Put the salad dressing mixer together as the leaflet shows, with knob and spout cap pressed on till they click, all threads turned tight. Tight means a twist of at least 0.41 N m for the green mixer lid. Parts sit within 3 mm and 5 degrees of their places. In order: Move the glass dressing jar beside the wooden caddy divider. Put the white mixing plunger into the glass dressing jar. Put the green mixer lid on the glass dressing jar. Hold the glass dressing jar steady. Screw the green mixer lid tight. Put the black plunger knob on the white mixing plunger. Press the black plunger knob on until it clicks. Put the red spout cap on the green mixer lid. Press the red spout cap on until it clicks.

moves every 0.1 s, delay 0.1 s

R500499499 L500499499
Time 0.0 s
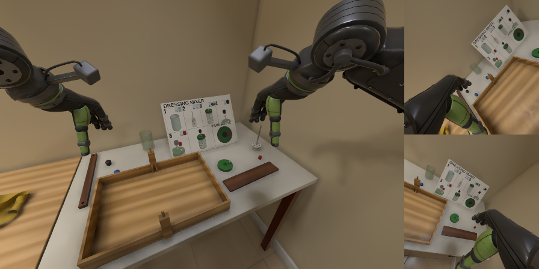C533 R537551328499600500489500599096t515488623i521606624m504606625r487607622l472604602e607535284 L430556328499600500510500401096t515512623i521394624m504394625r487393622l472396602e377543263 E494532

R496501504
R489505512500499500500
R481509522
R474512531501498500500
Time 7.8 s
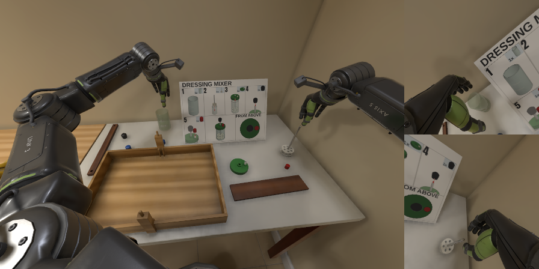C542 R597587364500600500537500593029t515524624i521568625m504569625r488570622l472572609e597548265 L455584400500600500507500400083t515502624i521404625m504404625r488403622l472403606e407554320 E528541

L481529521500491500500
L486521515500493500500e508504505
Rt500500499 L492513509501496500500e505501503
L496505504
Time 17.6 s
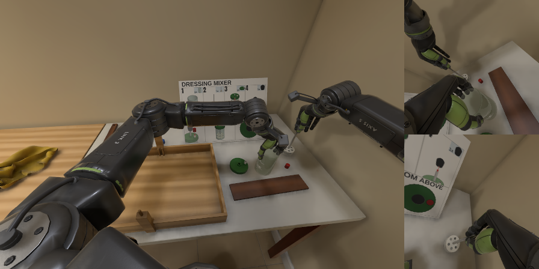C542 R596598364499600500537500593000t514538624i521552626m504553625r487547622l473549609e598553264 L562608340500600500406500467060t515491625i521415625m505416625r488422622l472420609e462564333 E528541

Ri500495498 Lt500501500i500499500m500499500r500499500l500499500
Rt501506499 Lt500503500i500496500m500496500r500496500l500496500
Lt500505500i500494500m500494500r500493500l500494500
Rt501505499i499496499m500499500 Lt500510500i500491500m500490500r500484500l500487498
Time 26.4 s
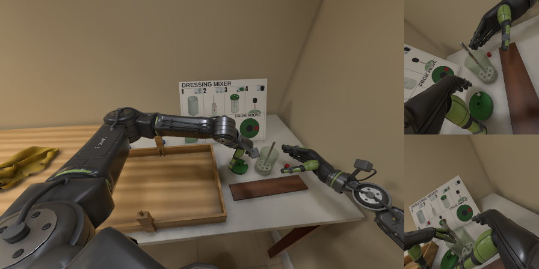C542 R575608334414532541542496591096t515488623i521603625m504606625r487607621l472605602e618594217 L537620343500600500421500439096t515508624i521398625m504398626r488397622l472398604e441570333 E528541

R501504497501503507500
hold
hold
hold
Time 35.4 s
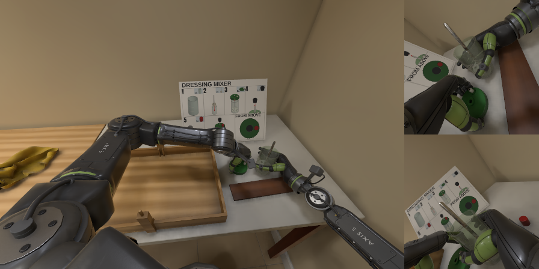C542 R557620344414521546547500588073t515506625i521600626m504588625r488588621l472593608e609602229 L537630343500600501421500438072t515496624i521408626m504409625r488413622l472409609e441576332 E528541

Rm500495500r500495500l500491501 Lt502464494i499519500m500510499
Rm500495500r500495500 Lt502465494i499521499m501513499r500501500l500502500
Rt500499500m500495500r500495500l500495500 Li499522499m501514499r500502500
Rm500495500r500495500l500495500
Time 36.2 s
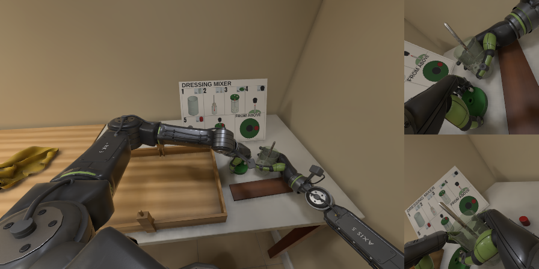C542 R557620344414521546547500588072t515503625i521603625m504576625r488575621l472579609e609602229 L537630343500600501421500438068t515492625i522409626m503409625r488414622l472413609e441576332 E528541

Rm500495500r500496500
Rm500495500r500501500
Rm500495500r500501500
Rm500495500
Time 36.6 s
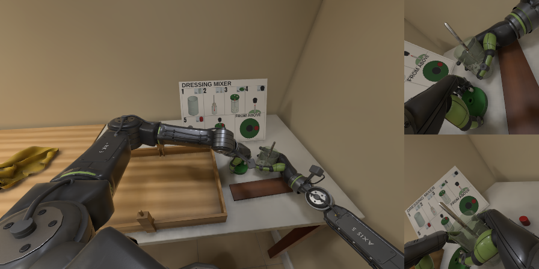C542 R557620344414521546547500588070t515502625i521603625m504570625r488572621l472581609e609602229 L537630343500600501421500438068t515492625i522409626m503409625r488414622l472413609e441576332 E528541

Rm500495500
Rm500495500
Rt500501500m500499500r500506500l500501500
Rt501515500i500493502m500497498
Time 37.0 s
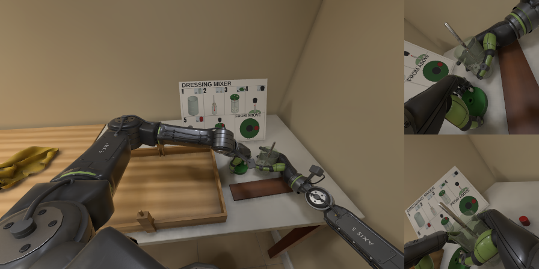C542 R557620344414521546547500588068t515501625i521603625m504564626r488573621l472581609e609602229 L537630343500600501421500438068t515492625i522409626m503409625r488414622l472413609e441576332 E528541

Rt501529498i499486503m500495497
Rt502536496i499482504m500491496l500499500
Rt501526496i499487502m500488495r500498500l500498500 L500493499500498500500
Rt500526494i500485499m501478493r500496500l501495501 L501484499500495500500
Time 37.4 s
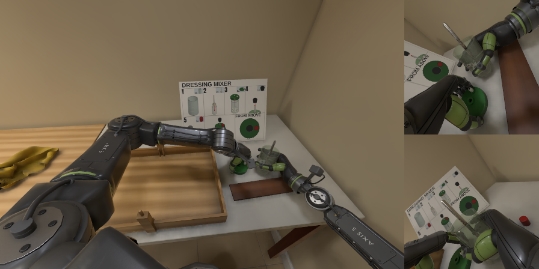C542 R557620344414521546547500588047t516518624i520593628m504566625r488579621l472582609e609602229 L537630343499600501422500438068t515492625i522409626m503409625r488414622l472413609e441576332 E528541

Rt500525494 L502478500500490500500
Ri501489499r500496499l501495500 L502478500500486500500
Rt499522495i501498500m501478491r500496499l501495500 L503477499500484500500e515491503
Re500499501 L503477498500482500500e516488503
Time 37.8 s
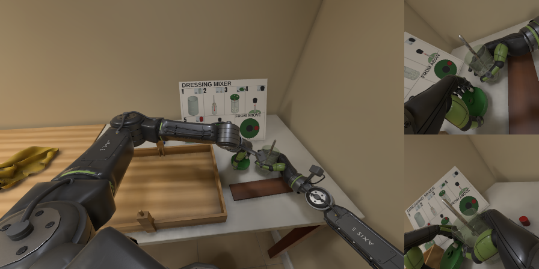C542 R557620344414521546547500588037t518520623i520581627m504564627r488575621l472581609e610602229 L538621343500600501433500425068t515492625i522409626m503409625r488414622l472413609e444574333 E528541

Rt497522496m500479490r500497500l501494500 L503475499500481500500
L503474499500481500500
L504472499500482500500
Rr500497500l502494500 L504472499500482500500
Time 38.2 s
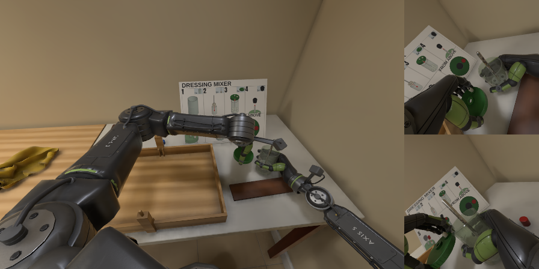C542 R557620344414520547548500588038t518520623i521582627m503563626r488574621l472579609e610602229 L539609343500600501460501408068t515492625i522409626m503409625r488414622l472413609e454568334 E528541

L504472499500481500500
Rt496523496i500498500r500497500l502494500 L504471499500481500500
L504472499500482501500e523478499
L503474499500482501500e521466497
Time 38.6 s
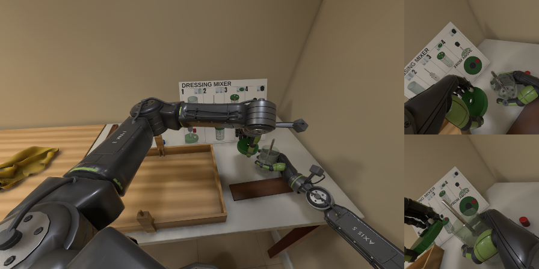C542 R557620344414520547548500588038t517519623i521582627m503563626r487573622l472579609e610602229 L541598342501600501485501401068t515492625i522409626m503409625r488414622l472413609e461563334 E528541

Rt495523495r501497499l503493500 L503476499500482500500e520463495
L503477499500482500500e519466493
L506479499500483500500e520468491
L512478498500486500500e523468488
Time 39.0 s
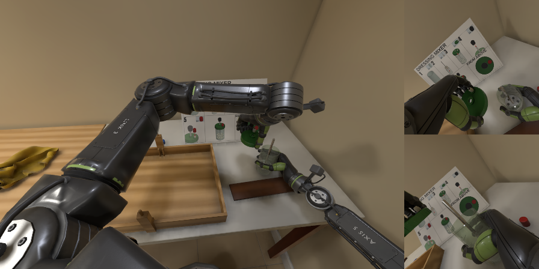C542 R557619344414520547547500588038t517519623i520582627m503563626r488572621l472579609e610601229 L543588342500600501513501401068t515492625i522409626m503409625r488414622l472413609e470548332 E528541

L517484498500487500500e528472485
Rt494522495m502479490 L520494497500485500500e532483484
L521500497500484500500e536493483
L521502497500483500500
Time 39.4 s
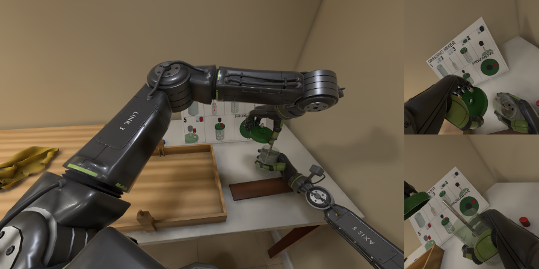C542 R557620344414520547548499588038t515519623i520582627m500562626r487572621l472578609e610602229 L551583341500600501535501406068t515492625i522409626m503409625r488414622l472413609e482537326 E528541

Rt496522496m505484493r501496500l503495500 L520503497500483500500
L521503497500484500500
Rm505479490 L517502498501487500500
L511501498501491500500
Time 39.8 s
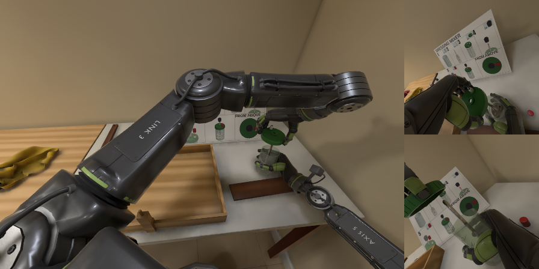C542 R557620344414520546547500588038t514519623i521582627m505562626r488572622l473579609e609601229 L561585340500600501559501419068t515492625i522409626m503409625r488414622l472413609e500540315 E528541

Rm500481491r500498499l500494501 L505500500500495499500
Rt497523496i499495500m496485493r500499499l499495501
Li497521499m502513499
Rt499523496m499483492r500496499 L499499499
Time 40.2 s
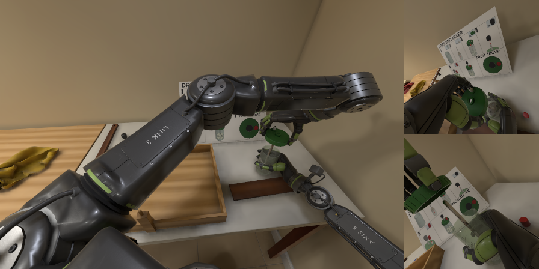C542 R557620344414520547547500588037t513519623i520581627m505561625r488572621l473580609e610601229 L563585340500600501562500422068t515492625i522409626m503409625r488414622l472413609e502540314 E528541

hold
L500503501
L501510504498500501500
L502515504
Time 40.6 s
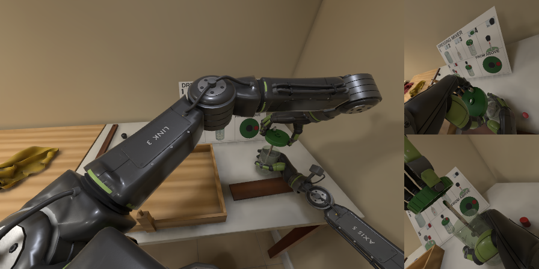C542 R557619344414520547547499588037t513519623i520580627m505561625r487572621l472580609e610601229 L563587341500600500562500422068t515492625i520409625m504409625r488414622l472413609e503542313 E528541

L500517502499500501500
L499517500
Rt501523496i501497500 L499518499
L500517499
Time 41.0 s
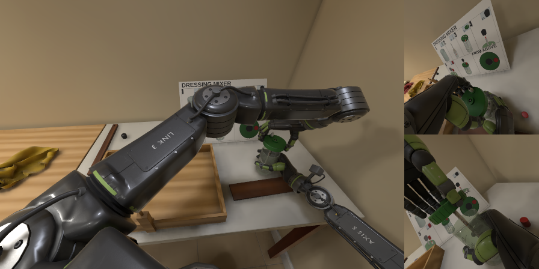C542 R557619344414520547547499588037t513518623i520580627m505561625r487571621l472580609e609601229 L564594341498600499562500422068t515492625i520409625m504409625r488414622l472413609e504546313 E528541

L499517499
L499514499e500506500
L499510499e502503499
L499507499
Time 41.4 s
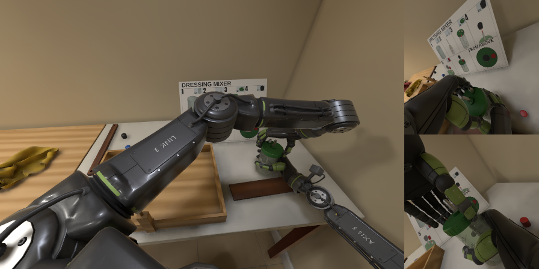C542 R557619344414520547547499588037t514518623i520580627m505561625r487571621l472579609e609601229 L564601341499600499562500422068t515492625i520409625m504409625r488414622l472413609e504549313 E528541

L498507499
L498506499
hold
Rt501523496i501498500m500482491r500497499l500496500
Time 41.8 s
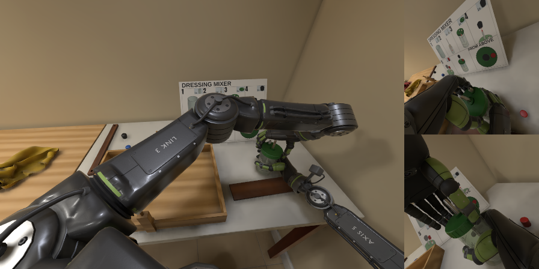C542 R557620344414520547547499588037t514519623i520580627m505561625r487571621l472579609e609602229 L564603342498600500562501422068t515492625i520409625m504409625r488415622l472413609e505550314 E528541

hold
L499505499t501465493i500521499m501513499
hold
Rt502522496i501497500l501495500 L498503500
L497503501
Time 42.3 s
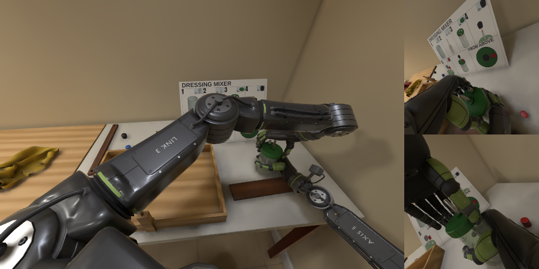C542 R557619344414520547547499588037t514519623i521580627m503561625r487571621l472579609e609602229 L564603342498600500562501422068t515492624i521409625m504409625r488415622l472413609e505550313 E528541

L497503501
hold
L499505499
Rt501522497l501494500
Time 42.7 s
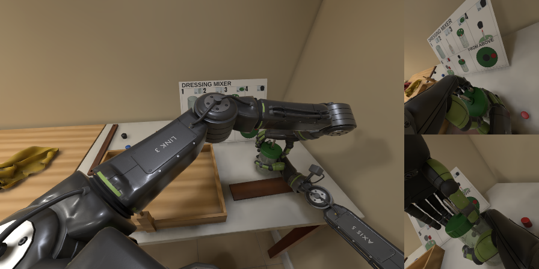C542 R557619344414520546547499588036t515519623i521580627m503561625r487571621l472579609e609602229 L564603342498600500562501422068t515492624i521409625m504409625r488415622l472413609e505550314 E528541

hold
hold
L498504500
L497502500
L497502501
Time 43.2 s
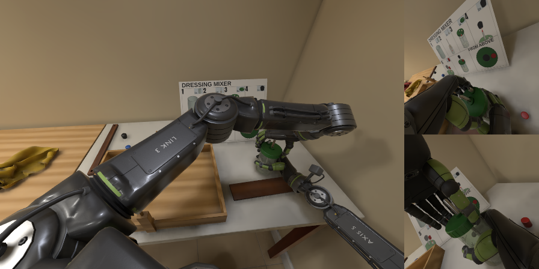C542 R557619345414520546547499588037t515518623i521580627m503561625r487571621l472578609e609602229 L564603342498600500562501422068t515492624i521409625m504409625r488415622l472413609e505550314 E528541

L497503501
L498502500
L498503500
Lt503465494m500512499
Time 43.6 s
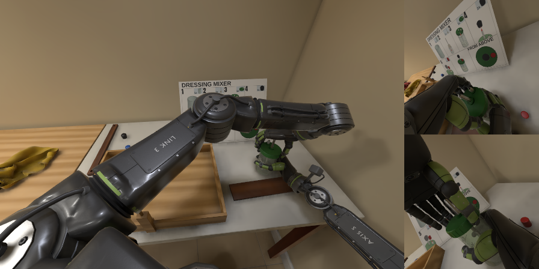C542 R556619344414520547547499588037t515518623i521580627m503561625r487571621l472578609e609602229 L563603342499600499562500421068t515492624i521409625m504409625r488415622l472413609e504550314 E528541

hold
hold
L497502501501520499500
L497501500501541498500e463500528
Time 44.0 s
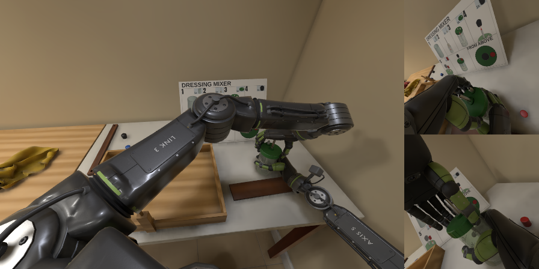C542 R556619344414520547547499588037t515518623i521580627m503561625r487571621l472578609e609603229 L563603342499600498562499421068t514492624i521409625m504409625r488415622l472413609e504551315 E528541

L495501501501550498500r500505500
L496501501501552498500
L497501500501553499500r500502500e453497521
L497501500501552498500r500497500
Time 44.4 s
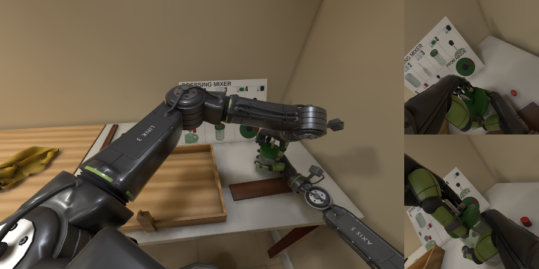C542 R557620344414520547548499588037t515518623i521580627m503561625r487571621l472578609e609603229 L563604342501600498498498400068t517493624i521409625m503410625r487417622l472413609e486550326 E528541

L497501501501552498500
L497501501501552498500t500464493r501500500
L497501501501548497500r500505500e469510507
Rt499523496m502481490r499498500 L497501501500543497500
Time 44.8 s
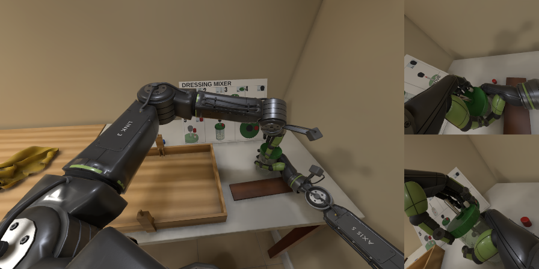C542 R557619344414520547548499588037t515518623i521580627m503561625r487571621l472578609e610602229 L562604342500600497422498437068t517492624i521409625m503410625r488415622l472413609e465553333 E528541

L498501501500541498500t499465494r500502500
L498501501500540498500m502512499r500499500
Rm499482491r500499500 L498501502500539498500
L498500502500540498500t498465493r500501500
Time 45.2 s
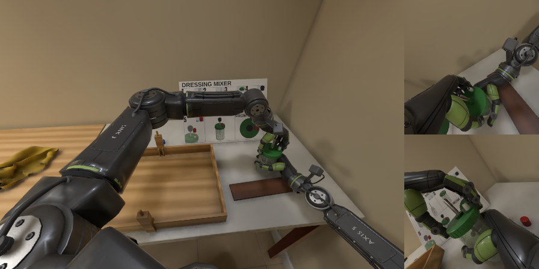C542 R557620344414520547547499588037t516518623i522580627m507560625r486571621l473578609e610601229 L562604342500600496401500486068t517492624i521409625m503409625r487416622l472413609e463557334 E528541

L498501502500543498500r500503500
L498501501500544498500
L498501501500540498500
L499502501500536499500
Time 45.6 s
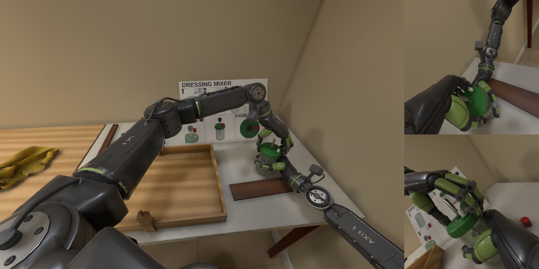C542 R557619344414520547547499588037t516518623i521580627m504561625r486571621l472578609e610601229 L562604343501600496412503547068t516492624i521408625m504409625r487416622l472413609e473564331 E528541

L498502500500530500500
L498501500500517500500
L498501500
hold
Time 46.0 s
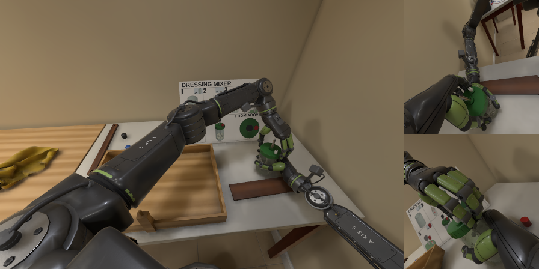C542 R556619344414520547547499588037t516518623i521580627m504561625r486571621l472578609e609601229 L562604343501600495438505578068t515491624i521408625m504409625r487416622l472413609e489563325 E528541

hold
Lt500477498i500515501m501509500r500501500
L499500499t500495500i500503500m500502500
L499499498t500502500i500499500m500499500r500498500l500498500
L500498498501498501500t500503500i499496500m500496500r500496500l500496499
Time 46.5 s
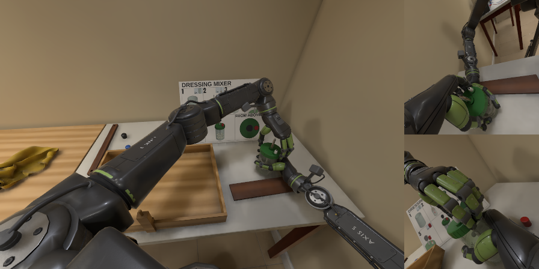C542 R557619344414520547547499588037t516518623i521580627m504561625r486571621l472578609e610601229 L562604343500600495438504578069t515492624i522408625m504408625r487415622l472413609e489563325 E528541

L499498499501486501500t500507499i500494500m500493500r500491500l500493498
L499498498501473501500t500513499i500491500m500489500r500489500l500492497
L498497498500466502500t500511500i500497500m500496500e458502515
L499497498500462502500t500505500i500502500m501502500
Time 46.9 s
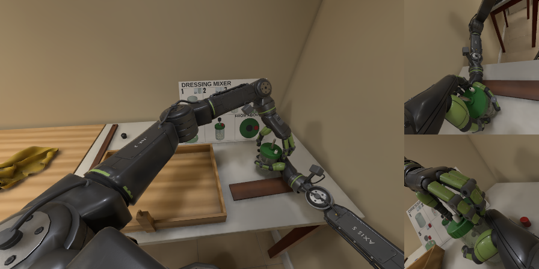C542 R557619344414520547547499588037t516518623i521580627m504561625r486571621l472578609e609602229 L562604342499600496419502558089t515503624i521399625m503399625r487405622l472405607e476564330 E528541

L500498498500457502500t500498500i500505500
L500499497500457502500t500497500e473484507
L500498497500459502500m500501500
L501498497500460502500l500499500
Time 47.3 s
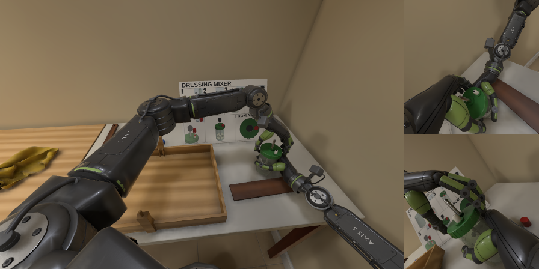C542 R557619344414520547547499588037t516518623i521580627m504561625r486571621l472578609e610601229 L563604342499600496400499507086t515504624i521403625m504403625r487403622l472403606e466560333 E528541

L502498498499459502500e503485499
Rt497523496l501494500 L501499499499459502500
L501499499500456502500
L501498500500451503500
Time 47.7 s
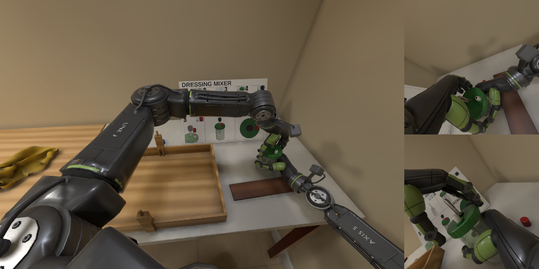C542 R557619344414520547547499588037t515518623i521580627m504561625r486571621l472578609e610601229 L563603341499600495414496449086t515504624i521404625m504403625r487403622l472404607e466553333 E528541

L501499500500448503500
L501500500500448503500
L501499500499448503500e545497482
L500499500499448504500
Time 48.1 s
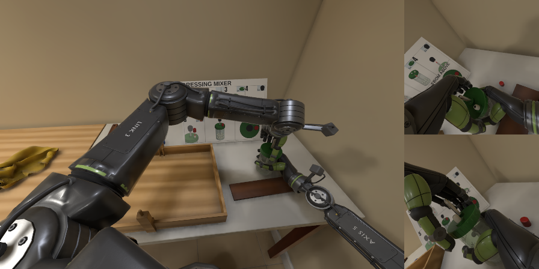C542 R557619344414520547547499588037t515518623i521580627m504561625r486571621l472578609e610601229 L563603342500600495473495404086t515504624i521404625m504403625r487403622l472404607e480549329 E528541

L499500500499449504500
L499501499499449503500e546506471
L499500499500462503500
L499499499500483501500
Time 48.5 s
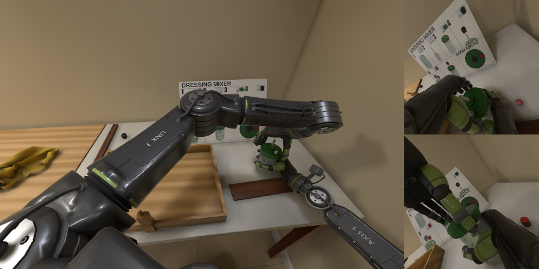C542 R557619344414520547547499588037t515518623i521580627m504561625r486571621l472578609e609601229 L564603342501600494555494417086t515504624i521404625m504403625r487403622l472404607e502551316 E528541

L498499499
hold
Lt500497500i500502500m500501500l500501501
Lt500486500i500513500m500512500r500511500l500512503
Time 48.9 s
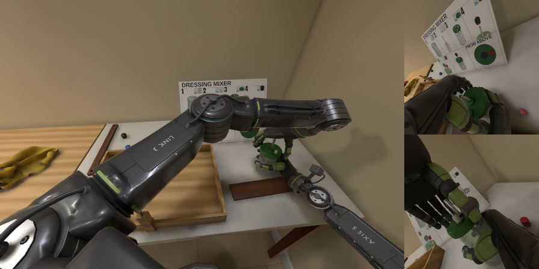C542 R557619344414520547547499588037t515518623i521580627m504560625r486571621l472578609e610601229 L563603342501600494562494422086t515504624i521404625m504403625r487403622l472404607e503551315 E528541

Lt500486500i500513500l500511503
Lt500486500i500501500m500512500r500511500l500509501
Lt500492501i500504501m500501500r500504500l501500500
L499499499500500500500t501479499i499512500m500504499l500498500
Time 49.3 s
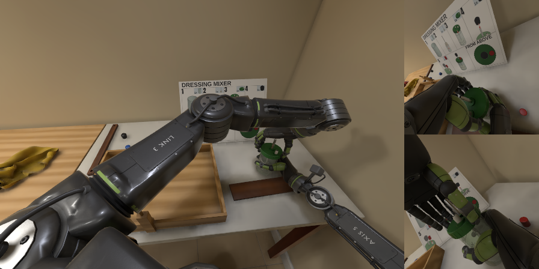C542 R557619344414520547547499588037t515518623i521580627m504560625r486571621l472578609e610601229 L563603342501600494562495421071t515495624i521409625m504410625r487414622l472415609e503551315 E528541

Lt502467496i499520500m500509499
L498499499500514499500t502464494i499522499m500511499
Rt499523496r501498499 L498499499500535498500i499522499m501512499l500501500
L497499500500547497500i499523499r500501500
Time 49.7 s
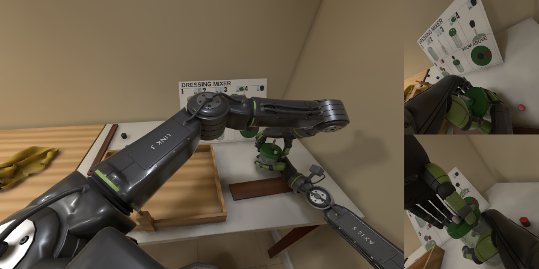C542 R557619344414520547547499588037t515518623i521580627m504561625r486571621l472578609e609601229 L563603342500600493540494409068t516492624i521409625m503409625r487415622l472413609e497550320 E528541

L497499499500551497500e455495525
L497499499500552497500
Rr500497499 L497499499500552497500e457500518
L497499499500552497500
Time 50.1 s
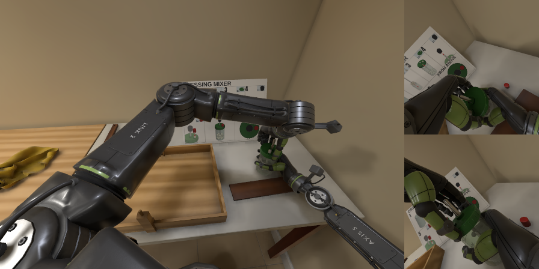C542 R557619344414520547548499588037t515518623i521580627m504560625r487571621l472578609e610601229 L563604342498600494473493404068t516492625i522409625m504409625r487416622l472414609e483549328 E528541

L497499499500552497500
L497499500500549497500e470510508
L497499500499545497500
L498499500499542498500e487511502
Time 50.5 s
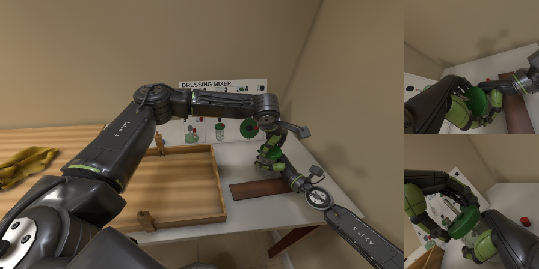C542 R557620344414520547548499588037t515518623i522580627m504560625r487570621l472578609e610601229 L562604342497600496414496449068t516492625i522408625m504409625r487416622l472414609e467552333 E528541

L498499500499540498500t500466494i499524499m501514499r501505499
L498498501499540498500
L498498501499541498500e516524497
L498499501499544499500r500502500
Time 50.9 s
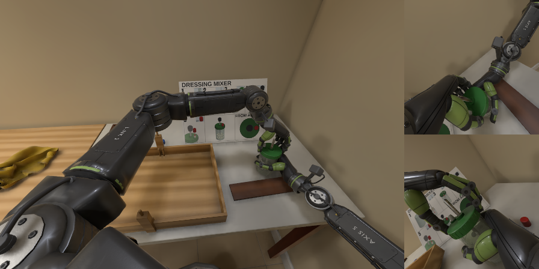C542 R557619344414520547548499588037t516518623i522580627m504560625r487570621l472578609e610601229 L562604342499600497401499516068t516492625i522408625m503409625r487417622l472414609e466562333 E528541

L498499501500545499500
L498500500500543499500
L498500501499539499500
L498500501499529500500
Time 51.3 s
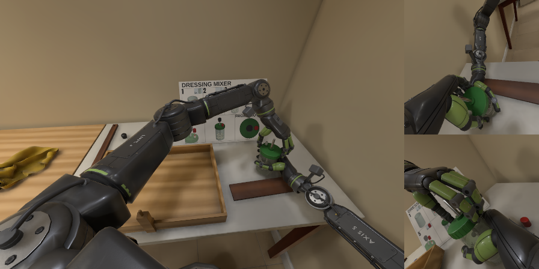C542 R557619344414520547548499588037t516518623i522580627m504560625r487570621l472578609e610601229 L562604343500600498425501566068t516492625i522408625m503409625r487416622l472414609e478565330 E528541

L497500499500514501500
L497499499
hold
hold
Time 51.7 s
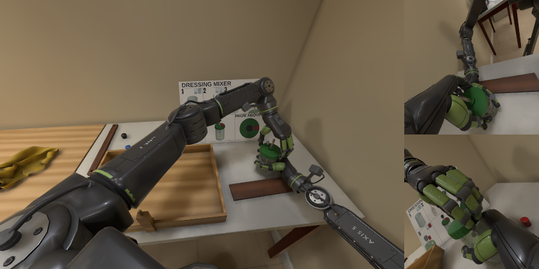C542 R557619344414520547548499588037t516518623i522580627m504560625r487570621l472578609e610601229 L562604343500600497439502580068t515492625i522409625m503409625r487416622l472414609e489563325 E528541

Lt500483498i499512500m501507499r500502500
L499499499t500501500i500501500m500501500r500501500
L499498498t500502500i500498500m500498500r500498500l500498500
L499498498501497501500t500504500i500496500m500496500r500495500l500496500
L499498499501484501500t500512499i500490500m500490500r500486500l500490497
